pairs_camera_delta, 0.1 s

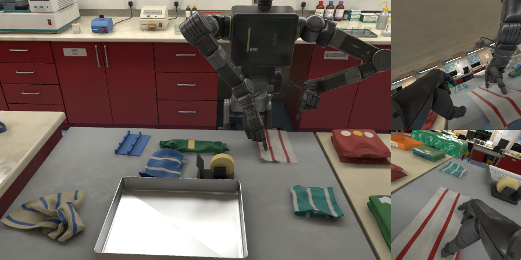R 273 41 1324, 37 81 45, -5 51 -86, 73, tips 16 -13 123, 15 106 124, 6 44 74, -10 41 65, -22 39 60. L 437 -72 1378, -43 85 -30, 8 37 93, 36, tips 15 -11 124, 15 -82 125, 7 -44 75, -10 -40 66, -21 -39 59. Base. Camera 1520, 0 -86 -51

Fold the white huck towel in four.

R: position x=+0 y=+3 z=+0 rotation rx=-0.1 ry=+0.0 rz=+0.0 grip=-1 thumb thumb_x=+0 thumb_y=+1 thumb_z=+0 index index_x=+0 index_y=+0 index_z=+0 middle middle_x=+0 middle_y=+0 middle_z=-1 ring ring_x=+0 ring_y=+0 ring_z=+0 little little_x=+0 little_y=+0 little_z=+0 | L: position x=+0 y=+0 z=+0 rotation rx=+0.1 ry=+0.0 rz=+0.0 grip=+1 thumb thumb_x=+0 thumb_y=+0 thumb_z=+0 index index_x=+0 index_y=+0 index_z=+0 middle middle_x=+0 middle_y=+0 middle_z=+0 ring ring_x=+0 ring_y=-1 ring_z=-1 little little_x=+0 little_y=+0 little_z=+0 | base forward=+0 left=+0 turn_left=+0.0
